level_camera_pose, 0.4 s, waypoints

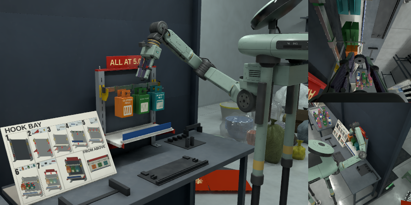R -50 155 1471, -29 90 -33, 73 -1 -68, 30. Base. Camera 575, 0 19 98, 100 0 0
R487539618471590467573499432030 B500500500

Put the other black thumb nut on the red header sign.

R482537622470590468573500432021
